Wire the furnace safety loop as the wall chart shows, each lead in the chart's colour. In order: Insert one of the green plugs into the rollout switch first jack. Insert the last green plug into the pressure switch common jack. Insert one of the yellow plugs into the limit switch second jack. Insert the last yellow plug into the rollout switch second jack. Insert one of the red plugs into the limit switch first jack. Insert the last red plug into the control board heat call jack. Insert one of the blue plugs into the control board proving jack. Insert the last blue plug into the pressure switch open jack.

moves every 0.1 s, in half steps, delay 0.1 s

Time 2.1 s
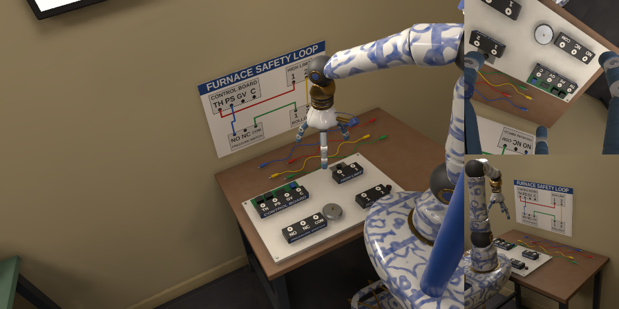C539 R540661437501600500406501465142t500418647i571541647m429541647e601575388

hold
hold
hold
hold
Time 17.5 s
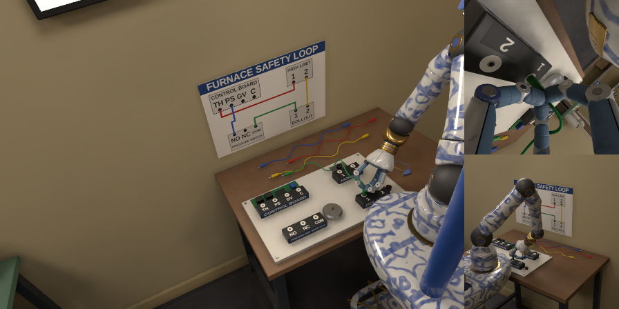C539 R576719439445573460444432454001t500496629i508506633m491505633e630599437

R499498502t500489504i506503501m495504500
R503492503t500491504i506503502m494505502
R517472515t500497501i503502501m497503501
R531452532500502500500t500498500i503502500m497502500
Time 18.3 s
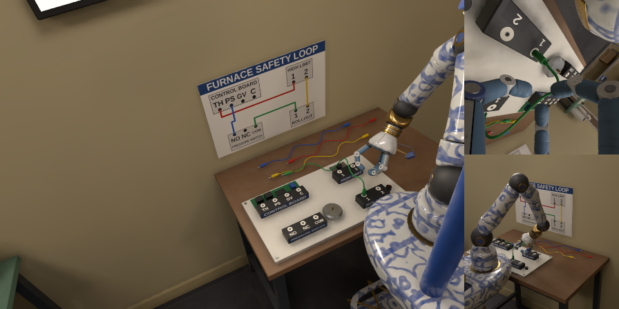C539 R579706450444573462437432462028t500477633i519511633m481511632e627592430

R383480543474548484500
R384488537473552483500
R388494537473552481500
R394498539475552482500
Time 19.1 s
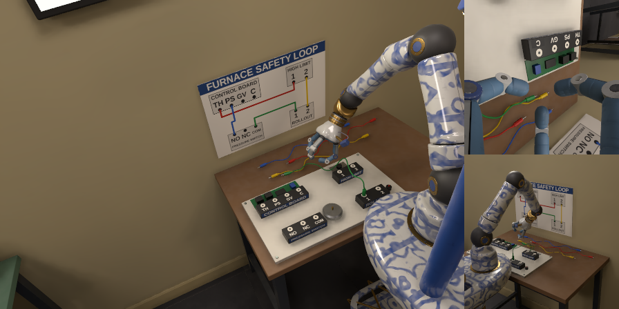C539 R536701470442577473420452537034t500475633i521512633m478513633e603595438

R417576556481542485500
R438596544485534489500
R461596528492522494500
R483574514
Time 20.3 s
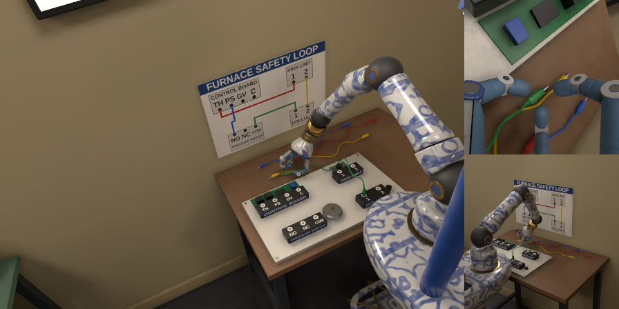C539 R517728486443580480433470568031t500477632i520512632m479512632e586619454

R500536513
R500528504t500503501i497498501m503498501
R500514500t500503500i496498500m504498500
R500508500t500503500i496498500
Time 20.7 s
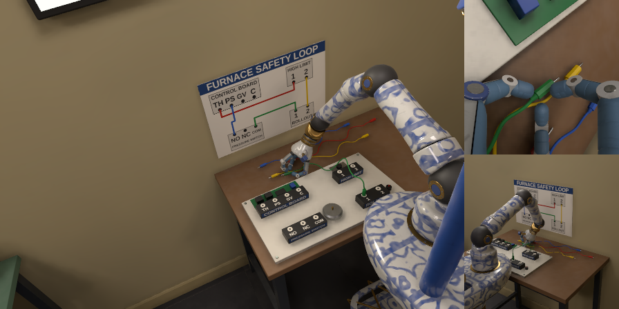C539 R517736490443580480434470568022t500482632i517510632m484510632e585626458

Rt500504500i496498500m504498500
R499508502i496498501m503498501
Rt500503501i496497500m503497501
R498508499t500503501i496497500m503497501
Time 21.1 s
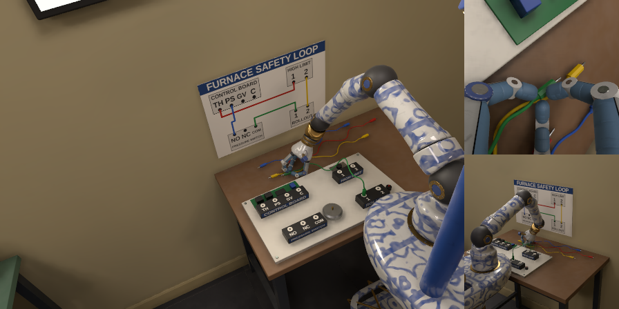C539 R518736490444580480434470569012t500486632i512507633m488508632e585626458

Rt500501501i500500499m501498500
Rt500502498i495497497m503497497
R498502499t500503498i493496496m505496496
R498496499t500503498
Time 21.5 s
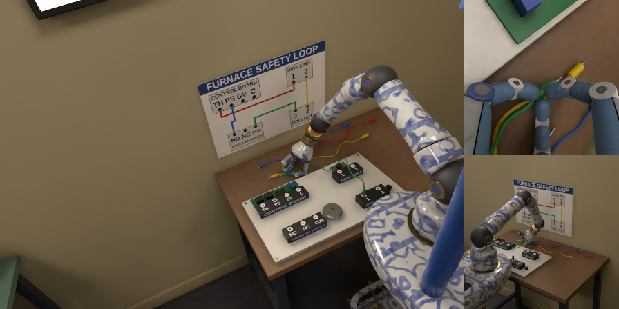C539 R518736490443580480434470569009t500488632i511507632m490507633e585626458

R498490499
R498486499
R500480500t500504497i497498498m504496497
R500474500t500504498i498499499
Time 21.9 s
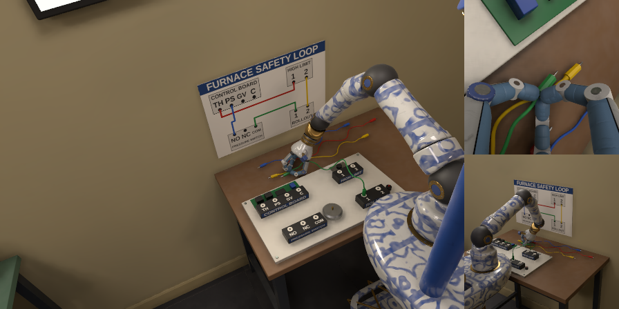C539 R517735490443580480434470568003t500488632i506503630m492506631e585625457

R500470500t500503498i499500500m503497498
R501472498
R501480498
Rt500503499
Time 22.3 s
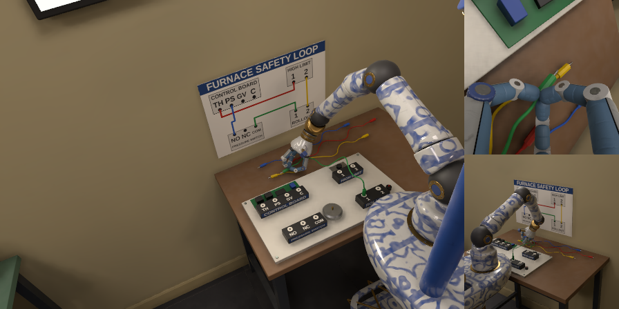C539 R517729490443580481434470569002t500489632i506503630m492506632e586621455

hold
hold
hold
hold
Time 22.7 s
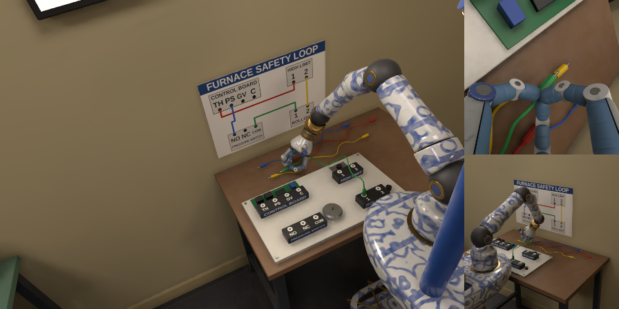C539 R517728490443580480434470568002t500489633i506503630m492506632e586620455

hold
R501474494502500496500t500505497i497498498m506495496
R503446484503500488500t500506496i495497497m507494495
R506424459510500474500t500507496i494497496m508494494
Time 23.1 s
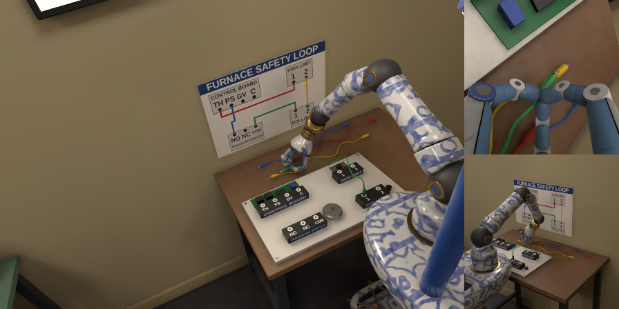C539 R517726490444580481433470568002t500489632i505503630m492506632e586618454

R507418437515500458500t500508495i492496495m510493492
R509430423519500449500t500510493i491495493m512491490
R511448415521500446500t500511492i489494491m514490488
R511466413521500446500t500512491i488493490m516489487
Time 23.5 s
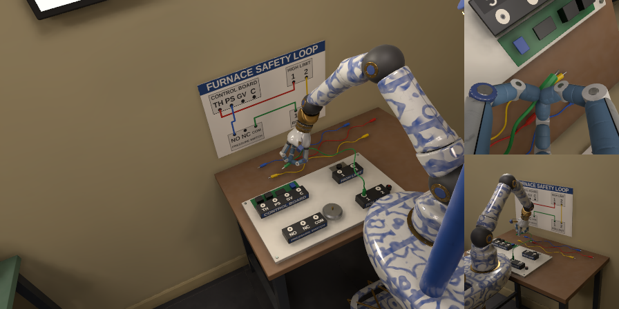C539 R520711479466593489427481566001t500490633i505502630m492506632e576600435

R511476413520500443500t500513490i486492488m517488485
R512486415520500443500t500514490
R512492417521500444500m517488484
R513496414521500444500
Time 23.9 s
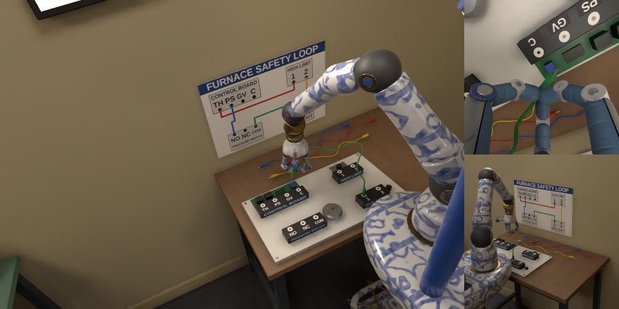C539 R523706462503600503424500565001t500490633i505502630m493506633e564593412

R512498411521500444500e434526414
R514500407521500444500
R516504402521500444500
R519512396520500447500
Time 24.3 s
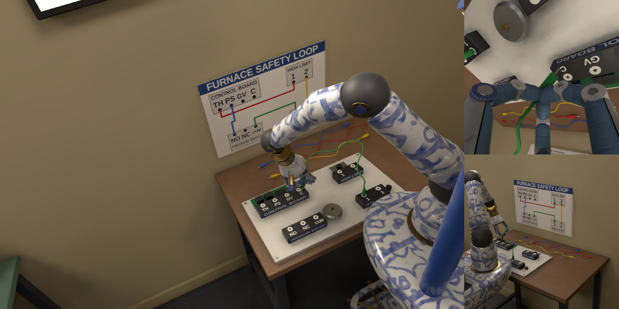C539 R526705444541590518428519566000t500490633i505502630m493506633e552597395

R519520396517500453500
R515532423512500470500
R510540454505500485500
R505528480
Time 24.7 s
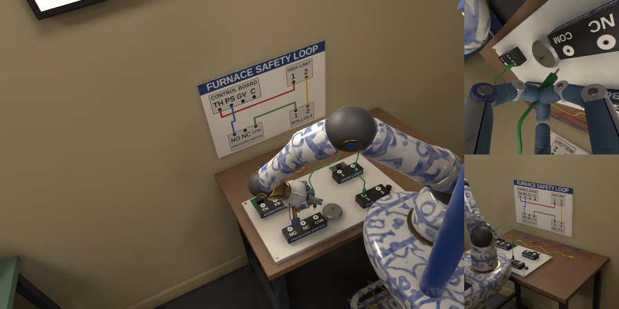C539 R531708424565570528436532569000t500490633i505502631m493506633e541606382

Rt500511492i489494491m513490488
Rt500510493i490495492m513490489
hold
hold
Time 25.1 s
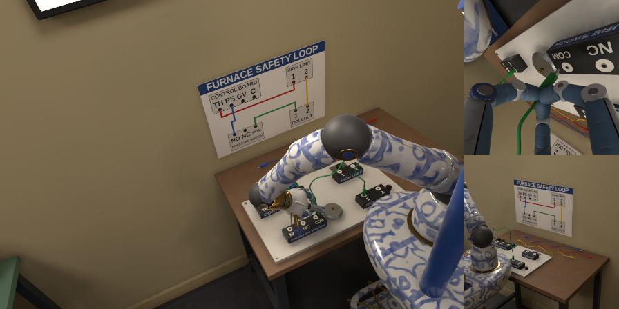C539 R531712422567568528436534570001t500490633i505502631m493506633e539609380

hold
R496508505505500503500
R492514507511500505500
R496514505
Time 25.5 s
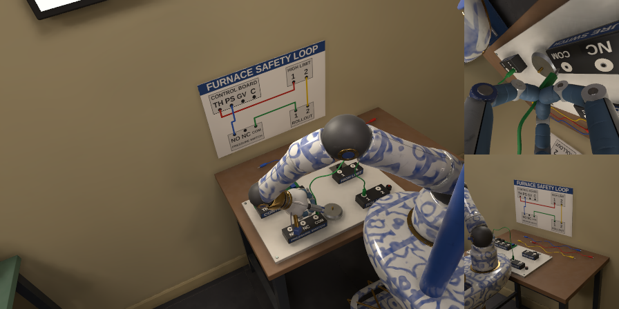C539 R531712422567569529436532570000t500490633i505502631m493506633e539609380

R499508502503500503500
R500506500
R500508500
R500512500
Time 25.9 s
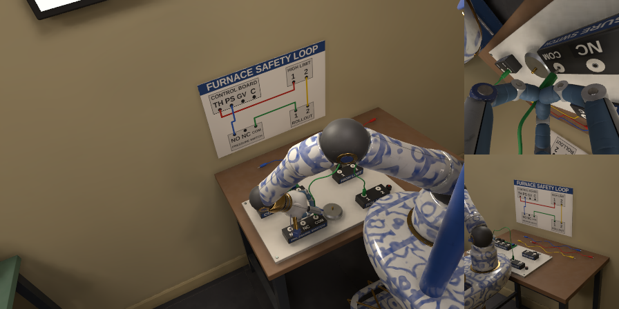C539 R530715423565569532436528571000t500490633i505502631m493506633e538610379

R500514500
R500518500t500511492i489494491m514490488
R500520500t500513491i487493490m515489486
R500520500500500500500t500514490i486493488m517488484
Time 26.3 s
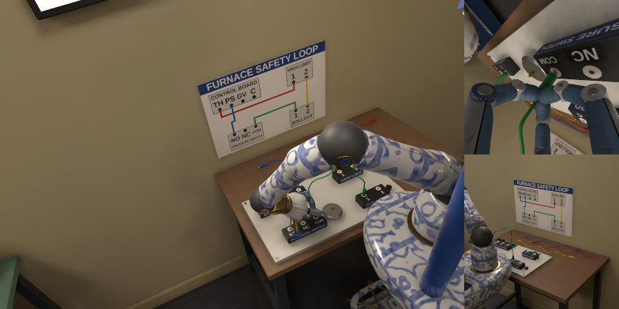C539 R530717423565569532436528571000t500490633i505502631m493506633e537612379

R502520501t500515489i485492487m518488483
R502518501
hold
hold
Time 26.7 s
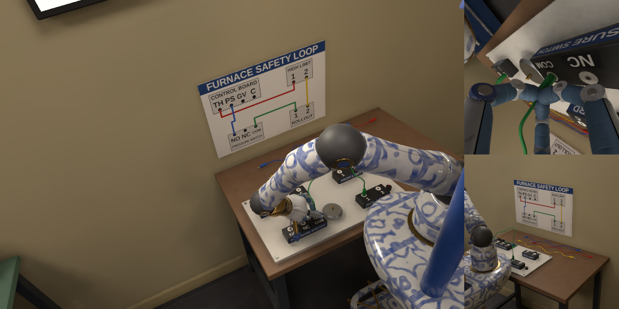C539 R530719423565569532436528571001t500489633i504502630m492506633e536614379

hold
hold
hold
hold
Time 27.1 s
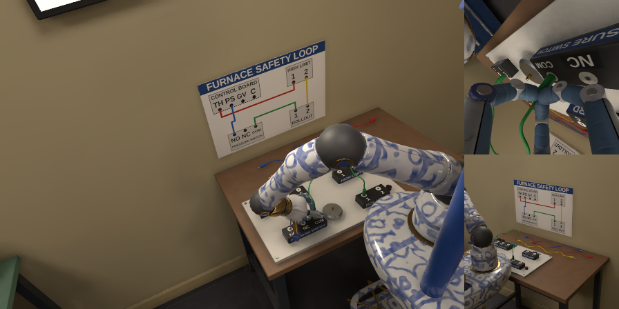C539 R530719423565569532436528571000t500489633i504502630m492505633e536614379

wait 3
R501510503t500515489i487493488
R501504503t500510493i492496493m512492489
R501502503t500501497i503502499m502498496
R502500501t500495499i509506502m495502499
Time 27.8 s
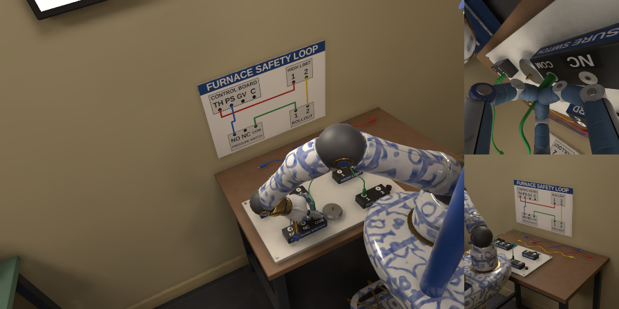C539 R530719423565569532436528571000t500489633i504501630m492505633e536613379

R502496501t500495500i510507503m494503500
R498488499t500495501i507505503m493503501
R488468497m497502500
R477444498499500502500t500498500i503501500m498501500
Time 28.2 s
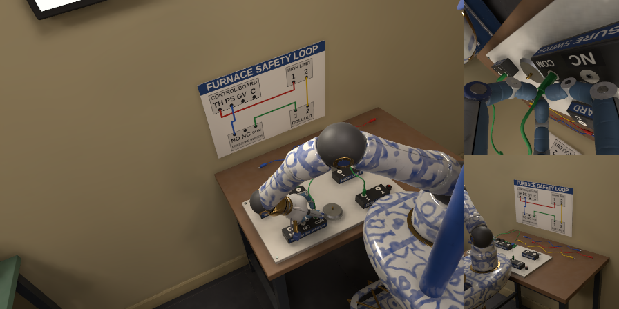C539 R530718423565569532436528571014t500484632i513507632m487508633e537613379

R467418509495500511500t500493500i507504500m494503500
R460398530491500524500t500492500i508504500m493504500
R465408561485500537500
R472430586482502544500i503502500
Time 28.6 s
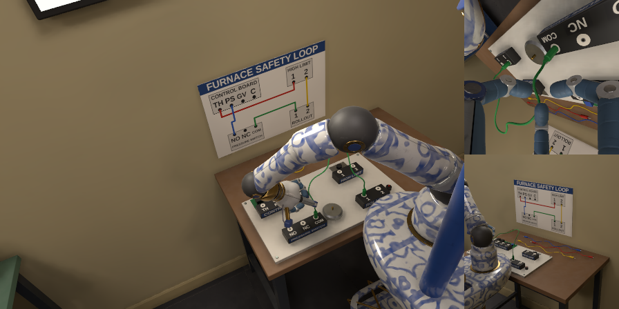C539 R523702425559576529433525570027t500478633i519511633m482511632e544603382

R476454599481502551500
R478474600480500553500
R480488596480500553500
R477496593480500553500e540486560
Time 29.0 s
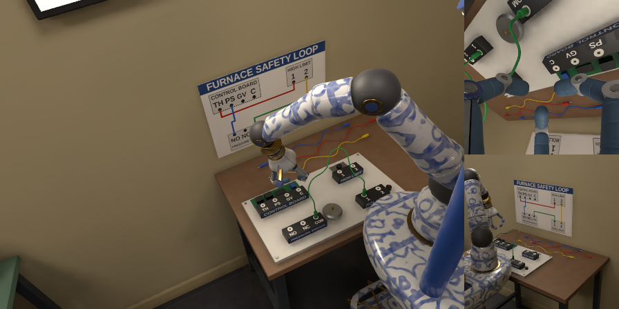C539 R517692444529594517428510568033t500475633i522512633m479512632e558592395

R474502594479500554500
R473508591481500555500
R470524590481502555500
R467542586479502554500
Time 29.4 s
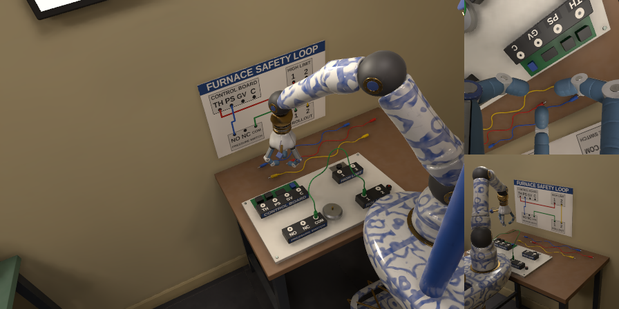C539 R511692462492600503427493568034t500475633i522512633m479512632e565591409

R471568577479500554500
R475590568480500553500
R483608552484502545500
R485614537487502538500
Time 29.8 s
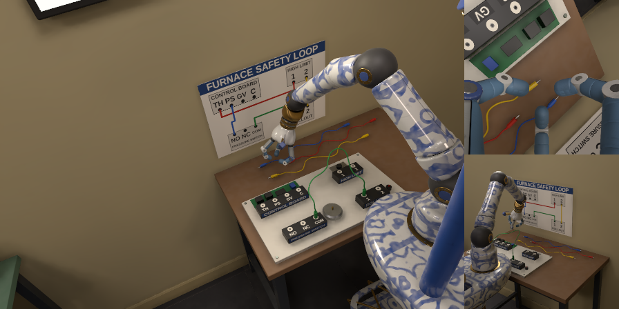C539 R504705478457590489433477571034t500475633i522512633m479512632e571601432

R491598520
R496572509498500510500
R496540498
hold
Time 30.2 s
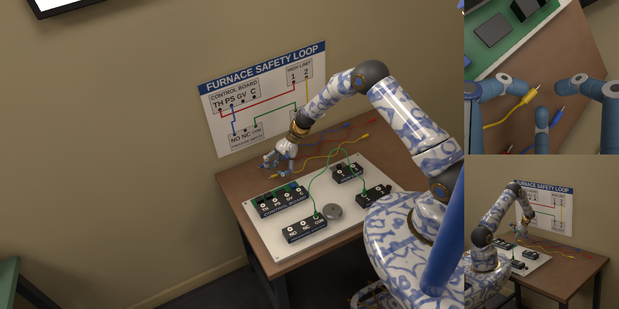C539 R502724484442580484438470573034t500475633i522512633m479512632e574616448

R499502497
hold
R499502502t500504500i498499500m502499500
R504512515t500503499i498499499m501499499
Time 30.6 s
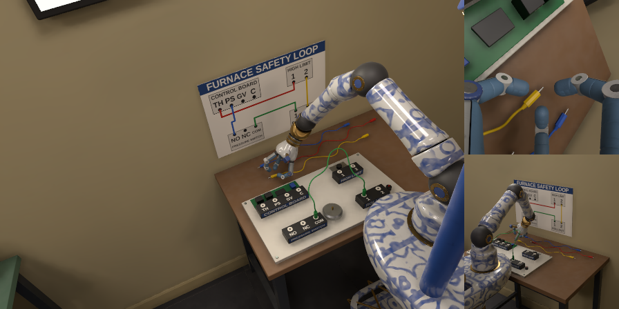C539 R501726484442580484439470573034t500475633i522512633m479512632e575618449

R509526528500498500500t500504499i496497498m504497498
R510538531500496500500t500502500i497498500m503498500
R507540523t500501499i498499499m502499499
R503536512t500500501i500500501m500500501
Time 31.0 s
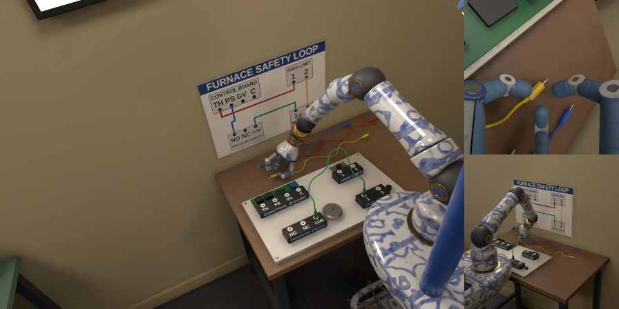C539 R503731488442580483437470572026t500479632i518510631m482510631e574623453

R502528505t500503501i497498501m503498501e491520505
R502516501e493510501
Rt500504500i496498500m504498500
R497508501t500504500i495498500m504497500
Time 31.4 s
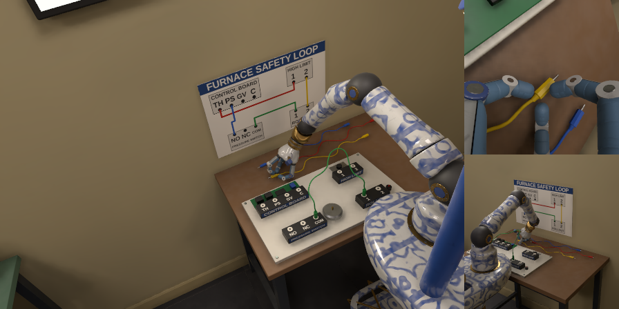C539 R504736490442580483437470572021t500482632i516509633m484509632e573628454

R497510501i495498500m504497500
Rt500503501i496498500
Rt500503501i496497500m503497501
Rt500499501i500499500m503497501
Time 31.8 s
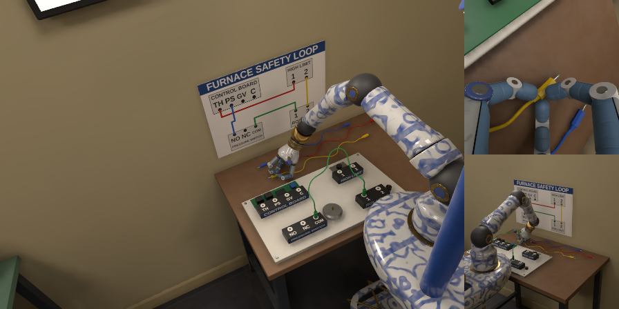C539 R504736490443580483437470572011t500486632i511507633m489507632e573628454

Rt500501499i497498498m502498498
R498504499t500503497i495497496m504497496
R498498499
R498492499i496498499
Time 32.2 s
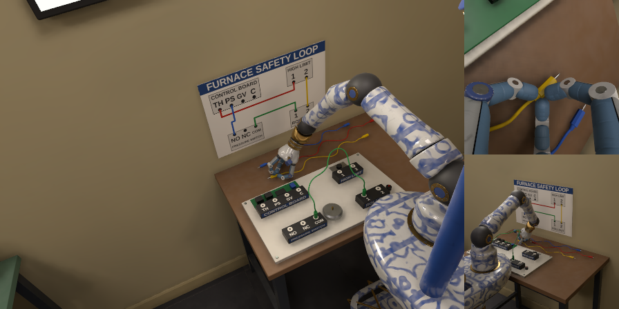C539 R504736490442580483437470572008t500487632i510506632m491506632e573628454

R498484499t500503499
R500478500t500504498m504497497
R500474500i496498498m505497497
R501472498t500503499i498499499m503497498
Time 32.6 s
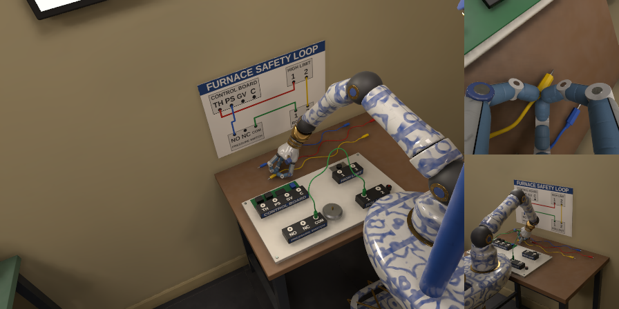C539 R503733490442580483437470572004t500488631i507504631m492506631e573626453

R501472498
R500482500
hold
R500498500
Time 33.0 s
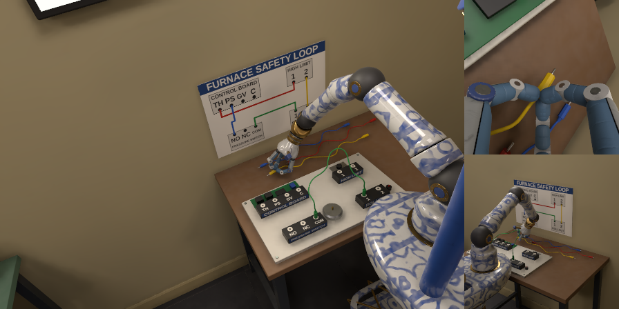C539 R503728490442580483437470572003t500489632i506503630m492506632e574622452

hold
R502494501t500503498i498499499m504496497
R507474499502498496500t500505497i496498497m506495495
R517448497506498492500i495498497m507494495
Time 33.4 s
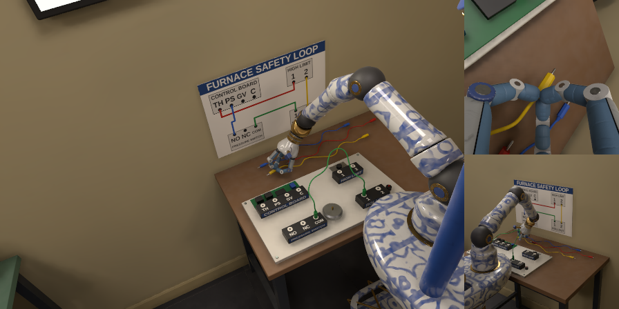C539 R504727490442580483437470572002t500489632i506503630m492506632e574622452

R537426491514494478500t500506496i495497496m508494494
R559416487522492466500
R576428484528490458500t500508495i493497495m510492492
R584450484530488454500t500509495i492496494m511491491
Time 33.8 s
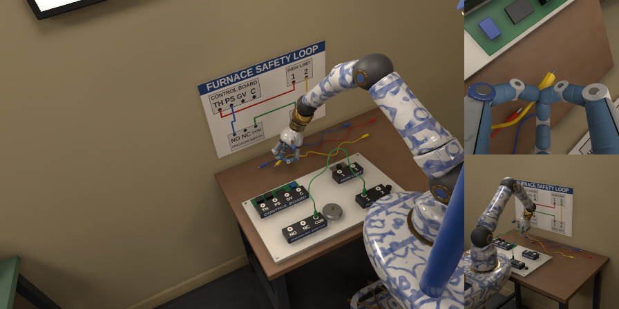C539 R513712488458590492429473565001t500489632i505502630m492507632e573608441

R586468485531488452500t500510493i490495492m513490489
R584480484531488452500t500512492i488494490m515489487
R586488485533488451500t500513491i487493489m516488486
R586492485534488450500m516488485
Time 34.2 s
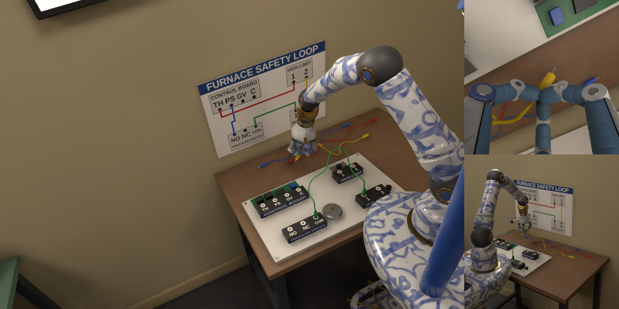C539 R532706485488599510417484554001t500490632i505502630m493507632e570595424

R584496484531490451500t500513490i486493488e453490419
R589500484531490451500t500514490m516488484e445500418
R594502482533488451500
R601506481533488451500
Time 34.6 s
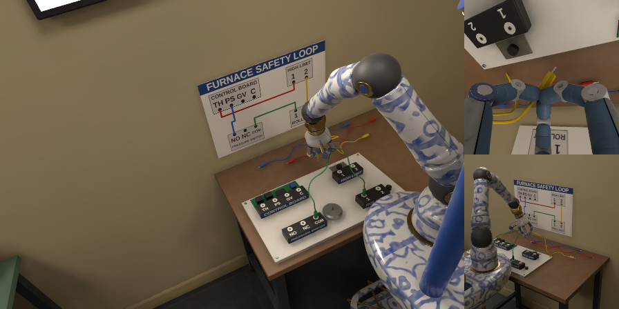C539 R551705483518593533411502545001t500490633i505502630m493507633e563592408

R608512481531490452500
R604520484527492460500
R578530488518494475500
R548536491508498488500
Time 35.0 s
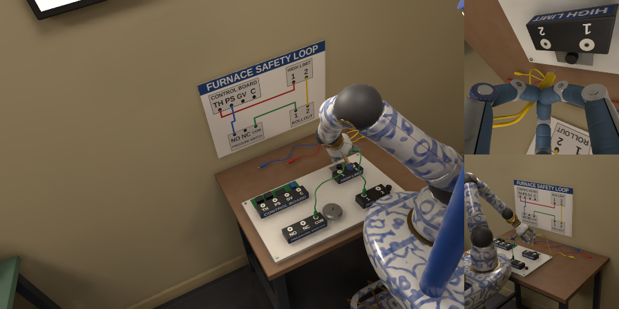C539 R573708479540576552411519541001t500490633i505502630m493507633e548599392

R523526497t500512491i487493490m515488486
R507510499501500498500t500510493i490495492m512490489
hold
R500500500i490495492
